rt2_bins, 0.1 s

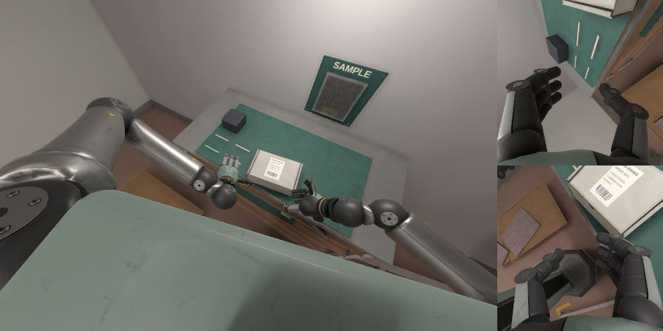R 367 -83 187, 26 56 -79, 73 -65 -22, 50, tips 0 -34 145, 23 33 146, 0 33 147, -23 33 147. L 436 201 206, 75 28 -60, -65 13 -75, 59, tips 0 40 145, 23 -37 147, 0 -37 147, -23 -38 147. Base. Head 16 60. Camera 119 18 825, 48 14 -86, 28 -96 0

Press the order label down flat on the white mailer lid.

0 128 123 132 128 128 128 154 128 128 128 128 128 128 128 128 128 128 128 128 128 128 128 128 128 128 134 128 128 128 128 128 128 128 128 128 128 128 128 128 128 128 128 128
